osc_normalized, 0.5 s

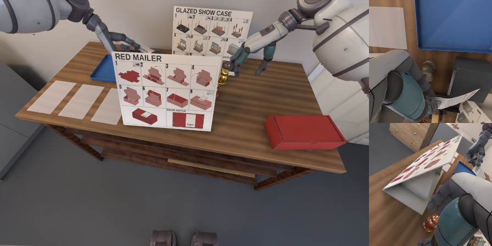R 709 -236 970, -5 0 -100, -2 100 0, 62, tips 21 17 153, 30 100 155, 6 99 155. L 880 252 956, 34 -88 -34, 39 -20 90, 0, tips 21 -48 153, 25 -65 154, 9 -55 85. Base. Camera 216 2 1343, 54 2 -84, 3 -100 0

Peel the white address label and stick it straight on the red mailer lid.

[0.000, 0.000, 0.000, 0.000, 0.000, 0.000, -0.04, 0.000, 0.000, 0.000, 0.000, 0.000, 0.000, 0.000, 0.000, 0.000, -0.001, 0.004, 0.570, 0.000, 0.000, 0.000, 1.00, 0.000, 0.000, 0.000, 0.000, 0.000, 0.000, 0.000, 0.000, 0.000, 0.000, 0.000, 0.000]
